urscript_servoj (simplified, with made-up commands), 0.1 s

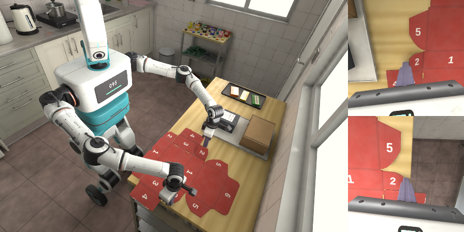R joints 86 13 -102 42 -83 79 -146, 622 -169 12, 0 -1 -100, -8 -100 1, 0. L joints 88 22 -97 52 -87 83 -142, 612 207 49, 0 1 -100, 13 -99 -1, 0. Torso joints 330. Base. Camera 782 -527 932, -35 64 -69, 84 54 8
right: servoj([1.5006, 0.2260, -1.7824, 0.7327, -1.4514, 1.3747, -2.5544])
right: rq_move(255)
left: servoj([1.5397, 0.3766, -1.6926, 0.9015, -1.5147, 1.4548, -2.4850])
left: rq_move(255)
set_torso([0.330])
set_base([0.000, 0.000, 0.0000])

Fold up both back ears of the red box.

right: servoj([1.4984, 0.2234, -1.7816, 0.7286, -1.4499, 1.3713, -2.5530])
left: servoj([1.5635, 0.3455, -1.6821, 0.8986, -1.5030, 1.4804, -2.4595])
left: rq_move(254)
set_base([0.000, 0.000, -0.0003])
